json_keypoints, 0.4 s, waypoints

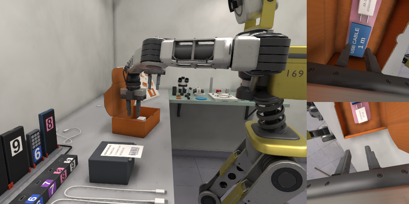R 472 -244 184, 0 20 -98, 100 -6 -1, 34. L 511 -48 85, 0 -4 -100, -100 4 0, 34. Base. Camera 179 787 354, 27 -94 -23, -96 -28 2
{"right": {"points": [472.7, -267.8, 301.6, 445.2, -242.7, 184.3, 499.5, -245.8, 183.5]}, "left": {"points": [510.8, -43.6, 204.8, 483.9, -47.0, 84.9, 537.7, -49.2, 85.0]}, "base": [0.0, 0.0, 0.000]}

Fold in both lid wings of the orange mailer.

{"right": {"points": [553.1, -354.0, 317.6, 526.8, -288.0, 217.1, 581.1, -290.7, 215.8]}, "left": {"points": [529.9, 28.2, 298.7, 497.9, -28.8, 194.6, 551.7, -31.2, 193.3]}}
